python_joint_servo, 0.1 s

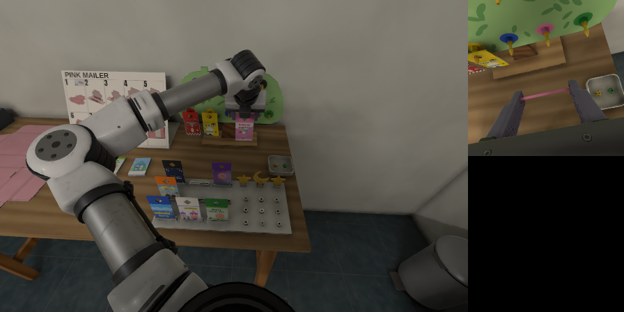R joints -54 103 78 107 99 79 125, 820 -17 974, 51 -2 -86, -3 -100 0, 60. Torso joints 546. Base. Camera 252 2 1342, 72 2 -69, 3 -100 0
arm.servo_j([-0.936, 1.791, 1.369, 1.863, 1.734, 1.371, 2.190])
arm.gripper.move(0.060)
torso.move(0.546)
base.move(0.000, 0.000, 0.000)

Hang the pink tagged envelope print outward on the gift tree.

arm.servo_j([-0.840, 1.743, 1.461, 1.749, 1.827, 1.291, 2.210])
arm.gripper.move(0.057)
